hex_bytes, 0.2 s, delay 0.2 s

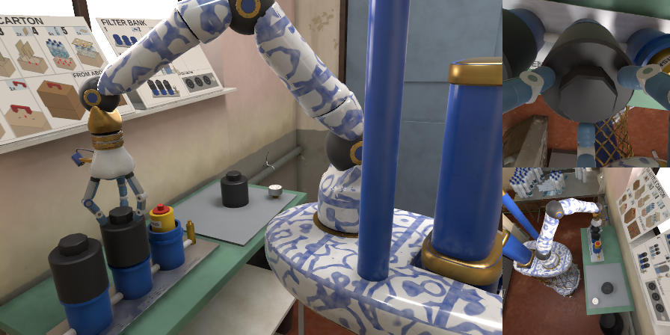R -298 335 720, -1 100 1, 77 0 64, 62, tips 0 -38 147, 34 19 146, -34 20 146. Base. Camera 541, -2 32 95, 100 5 0

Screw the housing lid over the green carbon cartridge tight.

7FB80D8047F87EB298902800800800800800800800800800800800800
